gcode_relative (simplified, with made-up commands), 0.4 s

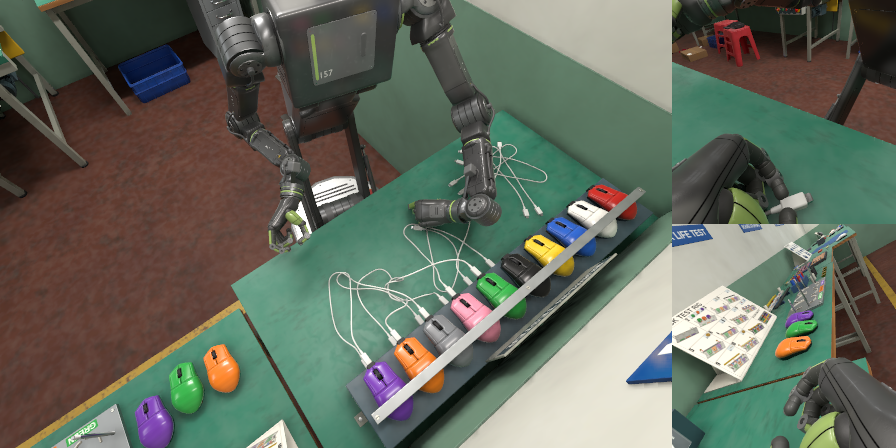R 408 -260 105, 92 16 -35, 17 -99 -1, 10, tips 17 29 107, 18 65 108, 6 43 74, -10 40 66, -22 39 59. L 369 137 -3, -46 18 -87, 36 93 1, 2, tips 19 -32 107, 19 -56 109, 6 -44 67, -9 -40 59, -21 -40 54. Base. Camera 778 -252 855, -47 13 -87, 36 93 -5

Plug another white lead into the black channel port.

T1 G91 G1 X0.3 Y-0.2 Z-0.2 A0.0 B0.0 C0.0 S10.2
T2 G91 G1 X7.5 Y9.1 Z29.5 A0.0 B0.2 C11.1 S0.5
T2 M100 (thumb) -0.7 6.6 3.7
T2 M100 (index) -1.2 -5.3 4.9
T2 M100 (middle) 0.0 -0.1 -2.7
T2 M100 (ring) -0.4 -1.3 -2.2
T2 M100 (little) -0.4 -1.3 -2.4
